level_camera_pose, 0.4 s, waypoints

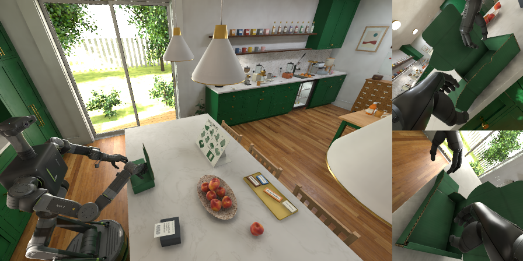R -421 937 876, 24 97 9, -28 -2 96, 31, tips 15 24 124, 21 70 125, 4 70 126, -13 70 121, -28 72 109. L -623 951 994, 25 95 16, -93 29 -24, 62, tips 15 -8 124, 21 -86 125, 4 -85 126, -13 -86 122, -27 -88 109. Base. Camera 1042, -1 53 85, 100 1 0
R395734469524597509472498596031t500500500i500500500m500500500r500500500l500500500 L344738499525595516407529476062t500500500i500500500m500500500r500500500l500500500 B500500500

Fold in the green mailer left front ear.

R391735473512599504479499598030t499500500m500501500l500499500 L338738497524596517421529447062t500501500i500499500
